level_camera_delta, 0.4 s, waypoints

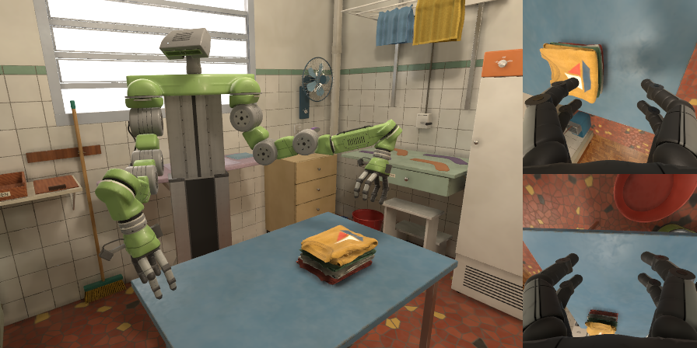R -269 459 701, 24 97 2, -60 14 79, 90, tips 18 -53 147, 18 53 147, -18 53 147, -18 -53 147. L 390 406 1130, -29 93 -22, 75 37 54, 89, tips 19 53 147, 18 -53 147, -18 -53 147, -18 53 147. Base. Camera 599, -1 26 97, 100 2 0

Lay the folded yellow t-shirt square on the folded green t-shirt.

R500500500500500500501t500500500i500500500m500500500r500500500 L502478513509500489501t500500500i500500500m500500500r500500500 B500500500
